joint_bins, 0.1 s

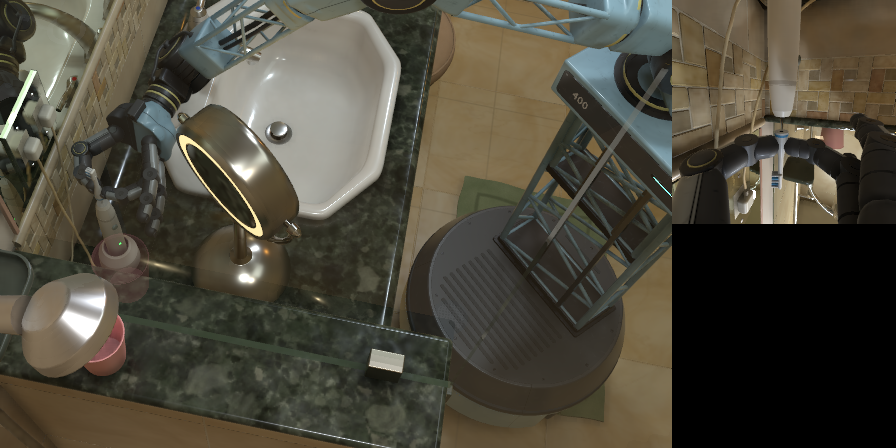R joints 31 68 -12 75 -68 -77 -49, 923 -359 241, 87 48 -13, -48 88 3, 5, tips 0 -18 157, 30 95 176, 0 10 159, -30 95 176. Torso joints 721. Camera 1070 353 1419, -33 -35 -88, -82 56 8

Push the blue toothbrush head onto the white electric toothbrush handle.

128 128 128 128 128 128 128 0 128 128 128 128 128 128 128 128 128 128 128 128 128
